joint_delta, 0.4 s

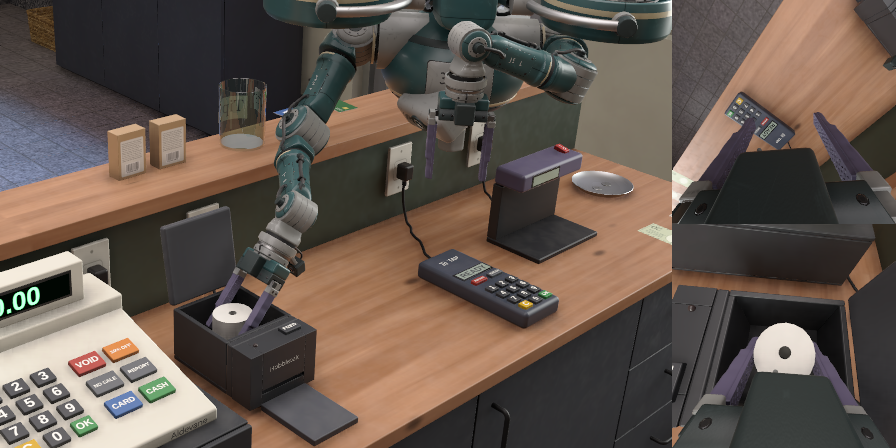R joints 48 26 -43 42 11 -56 66, 516 -389 74, 45 -46 -77, -71 -70 0, 64. L joints 92 -1 -69 71 85 -111 72, 349 -17 311, 0 0 -100, 0 -100 0, 80. Torso joints 726. Camera 2033 -238 990, -91 1 -42, -1 100 5

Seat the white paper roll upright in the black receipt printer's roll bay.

R505484497456496530496512 L500501500501500500501500
